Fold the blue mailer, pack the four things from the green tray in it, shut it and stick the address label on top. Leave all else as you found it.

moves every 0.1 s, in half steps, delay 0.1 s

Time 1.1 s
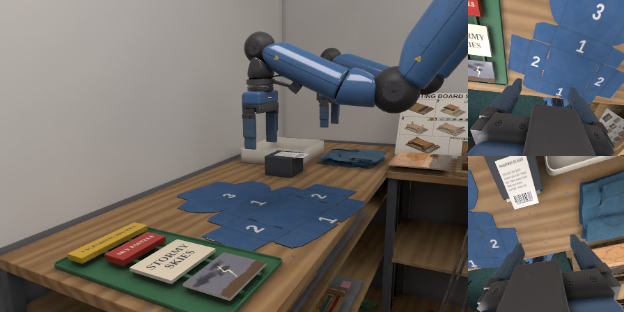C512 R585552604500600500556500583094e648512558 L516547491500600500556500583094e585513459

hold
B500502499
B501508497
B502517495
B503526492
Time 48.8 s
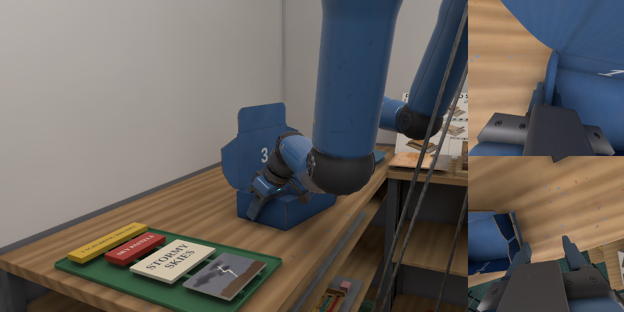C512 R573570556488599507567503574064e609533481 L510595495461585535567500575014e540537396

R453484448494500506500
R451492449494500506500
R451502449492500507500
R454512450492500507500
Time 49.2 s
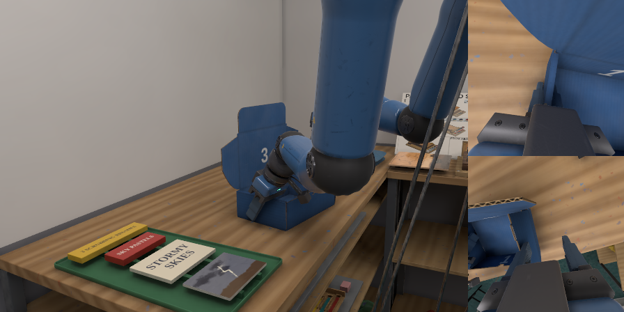C512 R562567545483599503566509574064e607534477 L510595495461585535567500575014e540537396

R460524457490500508500
R466534463488500508500
R470540468487500511500
R474546473487500513500
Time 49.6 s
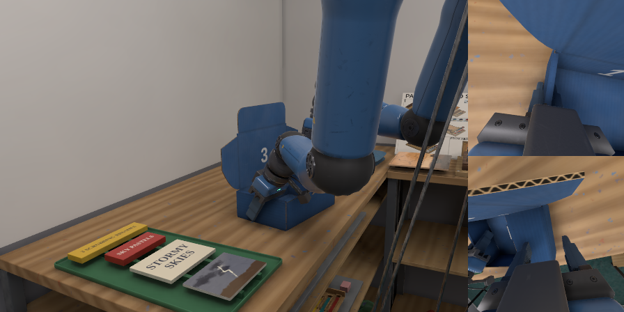C512 R554572535477597495566519573064e607535472 L510595495461585535567500575014e540537395

R477550482496502514500
R479552494508504516500
R484552508520506521500
R488552521529510524500
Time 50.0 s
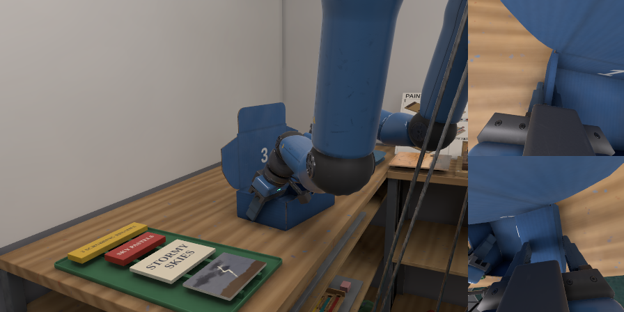C512 R550583533466594497564526572064e610536468 L510595495461585535567500575014e540537396

R495546534544510519500
R501536540553506507500
R505524532546504497500
R503514520531502492460
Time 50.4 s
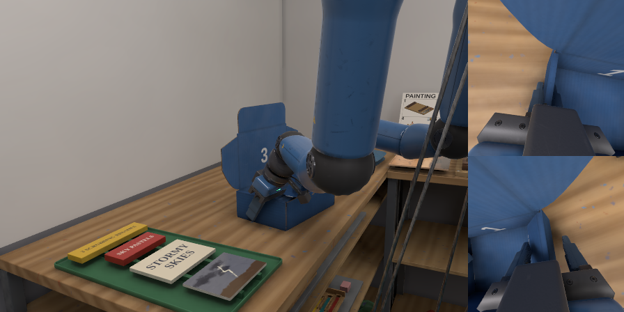C512 R549592539457586528566508575064e617539456 L510595495461585535566500575014e540537396

R501506510516500492460
R499502504506500498460
hold
hold
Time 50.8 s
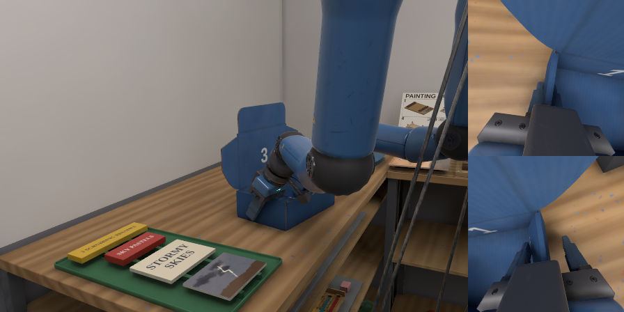C512 R550593541460584537566498575061e618539453 L510595495461585535566500575014e540537396

R499502503499500498460
R503500508501500497466
hold
R503506508503502497492
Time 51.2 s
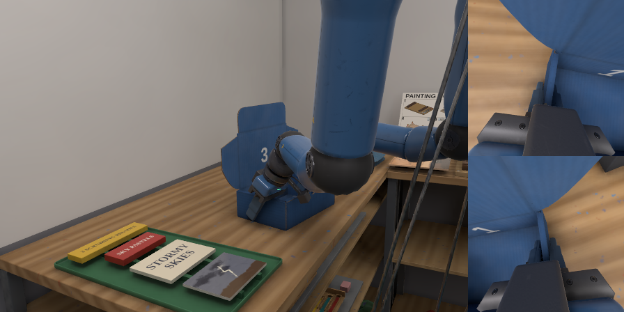C512 R549592541459584536566500575014e618539453 L510595496461585535567500575014e540537396

R502508506504502494500
R502512506506500494500
R502520506
R502530506501502497507
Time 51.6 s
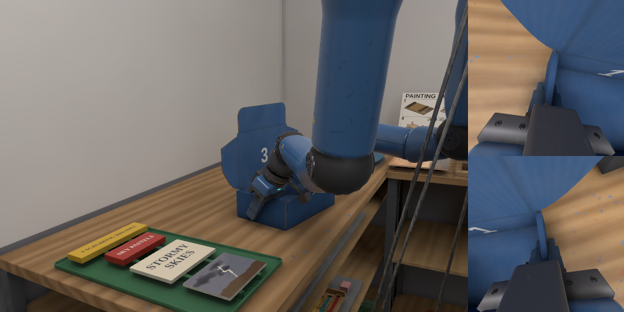C512 R550593541461584539566497575014e618539453 L510595496461585535567500575014e540537396

R502536506
R504540505
R504534505
R503532503
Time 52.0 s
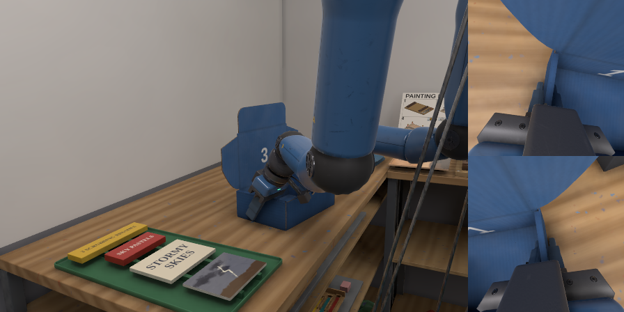C512 R550595541461584539567497574015e618539454 L510595496461585535567500575014e540537396

R503532503501500497500
hold
R503530503
hold
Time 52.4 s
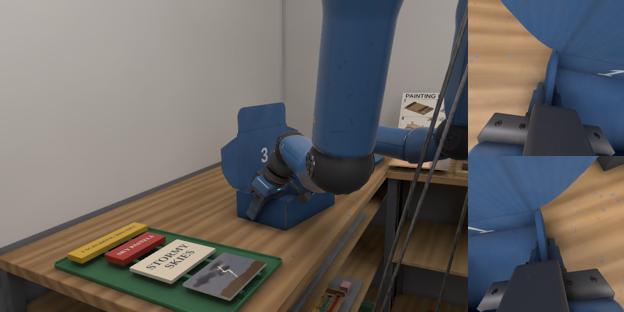C512 R550595541461584539567496574014e618539454 L510595496461585535567500575014e540537396

R503528503501500497510 L497510497501500504508
R503522503500500500507 L495506498
R501514502498500501518 L495502498503500503518
R501504502496500501500 L493498498
R500494500498500505500 L495494498
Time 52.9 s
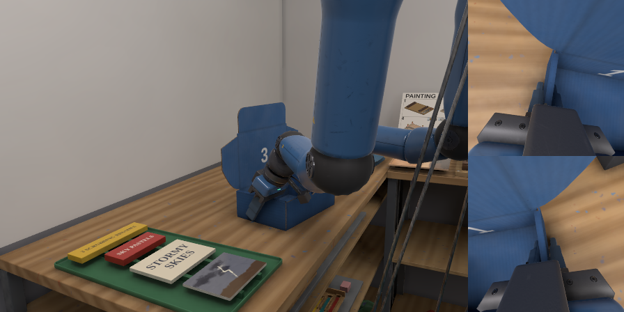C512 R550595541462585537567498574022e618539454 L509595495460585536566500575026e540537395

R505482496 L502484493501502502500
R514464487501498502500 L515466489500502500500
R528440471494498496500 L532440476497500492500
R538420457486500490500 L543418464493500485500
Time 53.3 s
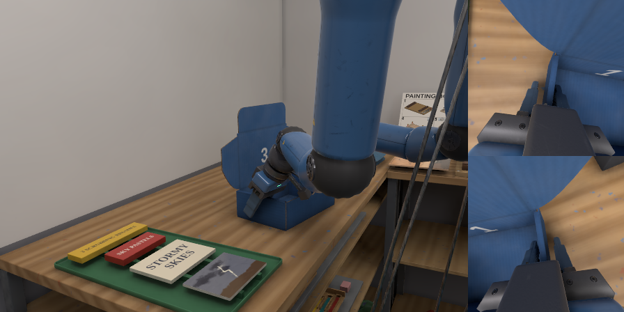C512 R551591540460584536567500575032e619539452 L510591494460585536567500574032e540537393

R533412442478500486500 L543414452488500479500
R520422428475498483494 L534422440487500473495
R486456414480494484500 L501456423488498477500
R451490400485492486490 L470490407490494484491
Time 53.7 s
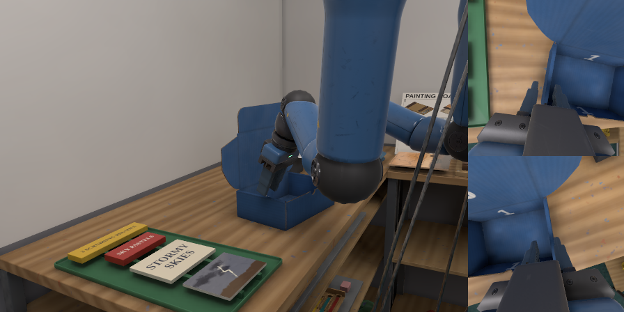C512 R558573527468592524566504575032e621539450 L519573483474592529567495574032e540538389

R436506393490492489500 L457506398491494486500
R435506389490492491496 L454508395494494487495
R435508391490492491500 L454508397494494489500
R436508393490492491496 L456508401492494490496
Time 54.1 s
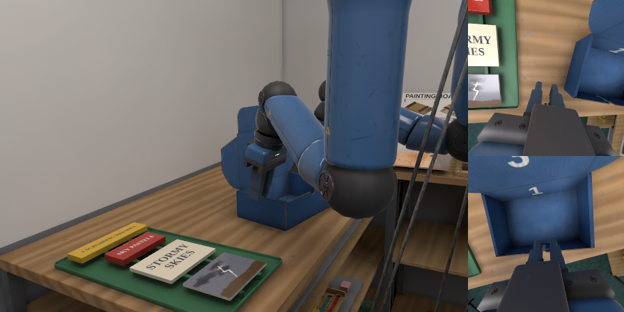C512 R546572505475596514562505578018e621539450 L511572462483596523563492577018e542539375

R436508393490492491500 L456508401492494490500
R434508394490492489496 L454510402492494490496
R434510394488492489500 L453510400492494490500
R434508394489492491500 L455508399492494490500
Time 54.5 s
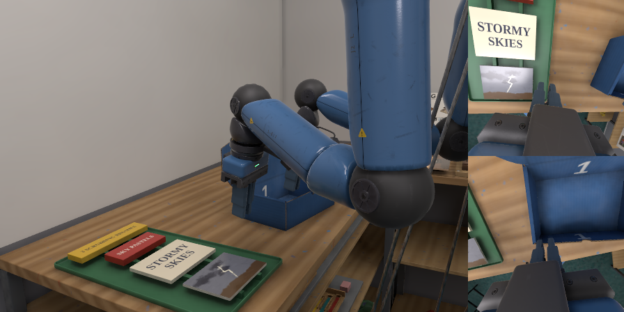C512 R530574479484598506557505582010e611538453 L499574437492598517558491581010e551538365

R435508391490492491500 L455508399492494490500
R435508391490492491496 L455508399490494491496
R436510393490492491500 L453510400490494491500
R437516397490494491495 L455516405492494490495
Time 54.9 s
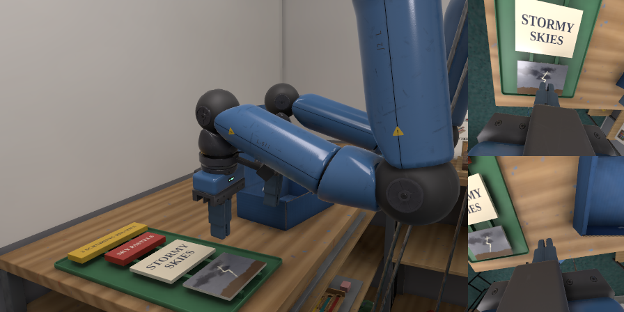C512 R517576458490599499554506584003e601537452 L491576417498599512554491583003e556537367

R448532414491494492500 L463534422493494492500
R462548439494496496500 L472550444494496494500
R481548469496498499500 L486552471
R496540489 L495542491
